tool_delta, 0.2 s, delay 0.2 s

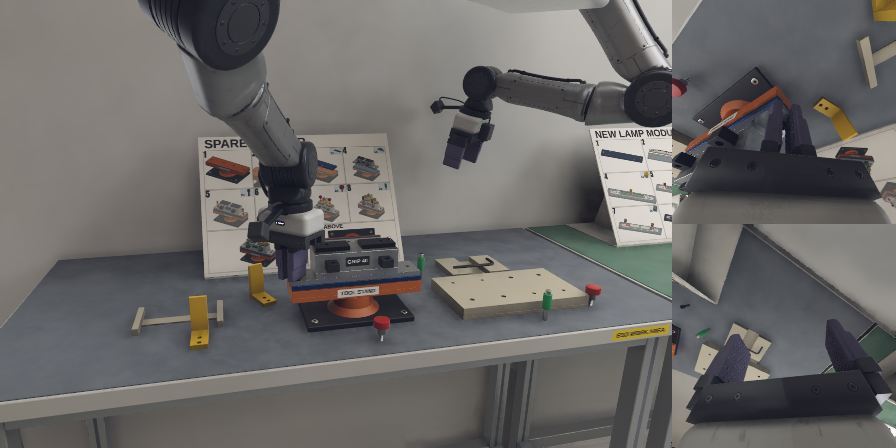R 290 183 1157, -18 97 13, 58 0 82, 94. L -70 303 762, 0 100 0, -84 1 54, 9. Base. Camera 392, 0 28 96, 100 0 0

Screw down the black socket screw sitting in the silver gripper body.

R500500500 L494511499499500611492
